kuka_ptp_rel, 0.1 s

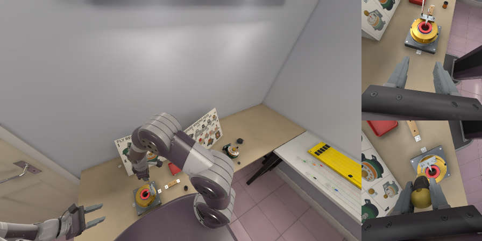R joints -35 15 37 100 0 27 -41, 347 10 255, 1 1 -100, -97 25 -1, 32. L joints 48 21 57 91 46 51 7, 294 262 206, 13 -69 -72, -99 -13 -5, 50. Torso joints 857. Base. Camera 15 -35 938, 65 -33 -69, -45 -89 0

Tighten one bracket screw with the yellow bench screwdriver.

R: PTP_REL {A1 0.03, A2 0.06, A3 -0.05, A4 -0.04, A5 0.37, A6 0.16, A7 3.63}
R: GRIP(0.3)
